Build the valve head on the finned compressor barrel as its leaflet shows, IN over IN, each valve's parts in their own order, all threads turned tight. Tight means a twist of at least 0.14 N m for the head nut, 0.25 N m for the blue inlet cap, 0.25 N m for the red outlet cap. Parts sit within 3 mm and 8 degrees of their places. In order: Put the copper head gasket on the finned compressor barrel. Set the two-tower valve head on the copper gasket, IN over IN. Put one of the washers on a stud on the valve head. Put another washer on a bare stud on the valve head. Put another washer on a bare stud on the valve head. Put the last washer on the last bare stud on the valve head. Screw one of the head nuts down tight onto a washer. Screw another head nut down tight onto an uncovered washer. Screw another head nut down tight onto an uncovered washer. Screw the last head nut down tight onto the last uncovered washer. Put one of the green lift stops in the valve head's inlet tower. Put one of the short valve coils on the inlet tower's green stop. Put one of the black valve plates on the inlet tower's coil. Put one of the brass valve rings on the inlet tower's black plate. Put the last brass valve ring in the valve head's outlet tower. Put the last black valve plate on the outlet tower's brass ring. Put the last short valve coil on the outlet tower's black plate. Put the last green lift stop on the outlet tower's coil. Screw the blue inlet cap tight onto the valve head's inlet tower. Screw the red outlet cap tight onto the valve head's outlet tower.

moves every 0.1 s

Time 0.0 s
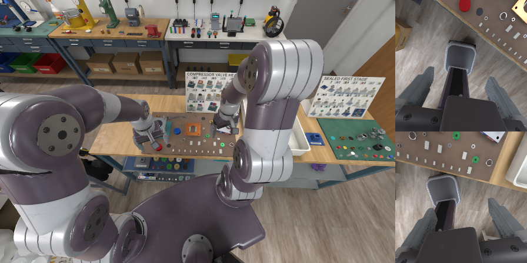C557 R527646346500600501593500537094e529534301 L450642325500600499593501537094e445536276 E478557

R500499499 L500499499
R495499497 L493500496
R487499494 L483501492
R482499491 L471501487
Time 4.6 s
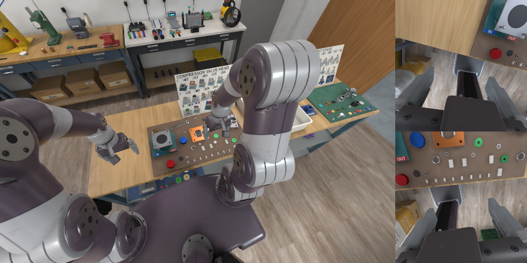C557 R519645342500600500593500537094e528534299 L420644313500600500593500537094e436534269 E478557

B522526472
B515518481
B507509491
hold
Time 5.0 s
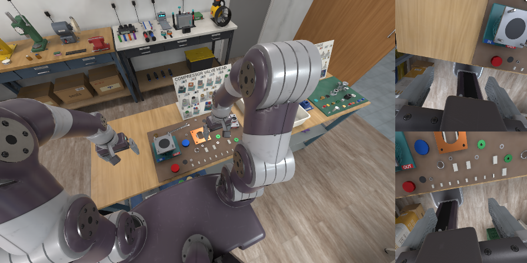C557 R519645342500600500593500537094e528534298 L421644312500600500593500537094e436534268 E478557

hold
hold
hold
hold
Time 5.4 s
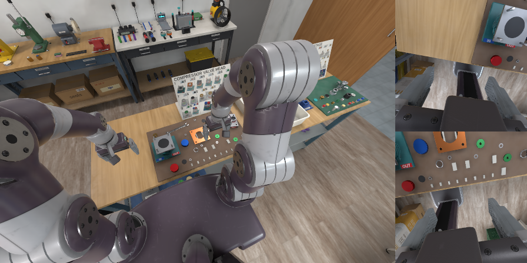C557 R518645342500600500593500537094e526534299 L420643313500600500593500537094e434534269 E478557

hold
hold
hold
E504500
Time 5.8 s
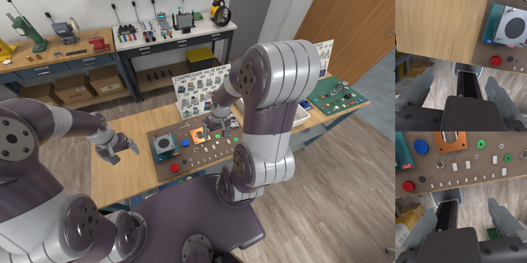C557 R519645342500600500593500537094e527534299 L420644313500600500593500537094e435534269 E478557

E523498
E551495
E574492
E579492
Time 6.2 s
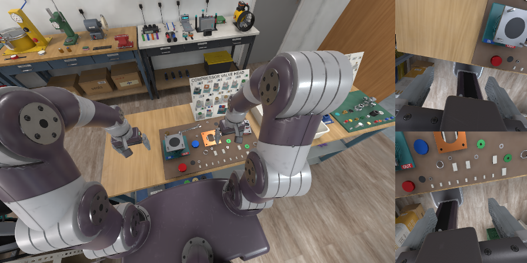C556 R537646337500600500598500520094e537534293 L435644325500600500598500520094e441534279 E488556

E561494
hold
hold
hold
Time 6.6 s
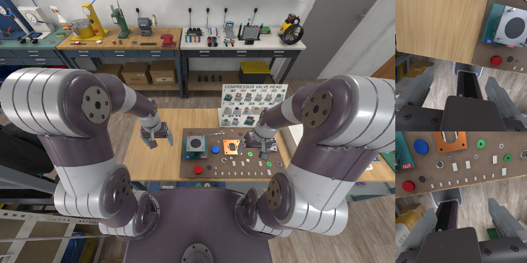C555 R557646326500600500600500500094e548534283 L455644335500600500600500500094e452535289 E500555

hold
hold
hold
R500501500500500500460 L498500499
R499507508500498500460 L492502499500498500500
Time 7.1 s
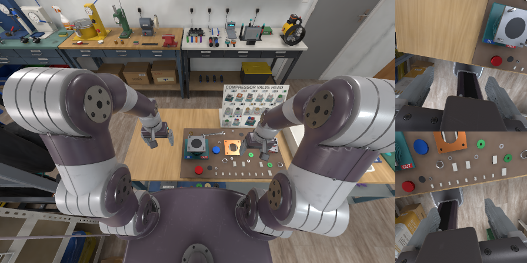C555 R558647326500600500600500500067e549535283 L454644336500600500600500499094e452535289 E500555

R499515517500494500460 L484506499500496500500
R498524527500483500485 L478514501500492500500
R498530534500473500500 L474522501500488500500
R498533538501465500500 L472527501500487500500
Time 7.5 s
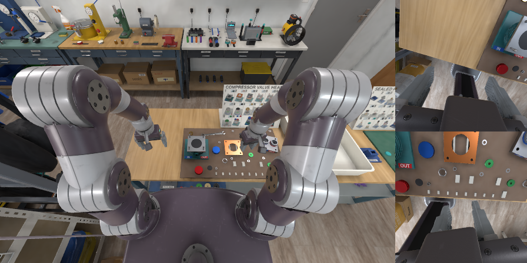C555 R557658339500600499596500530039e551541299 L445652336501600499599499514094e448537294 E500555

R498534538501460500500 L473527500500488501500
R498534538501457500500 L477524499501490501500
R498534538501455501500 L482519498501494501500
R498533537502456501500 L490509498500497501500
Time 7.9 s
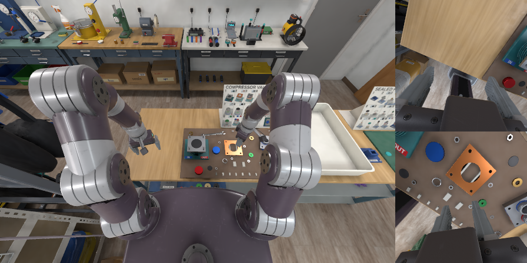C555 R556674356500600499557501582039e552555317 L436662336501600500597499526094e443542302 E500555

R498534538502458500500
R498534538502462500500
R498533537501467500500
R499527532501477500500
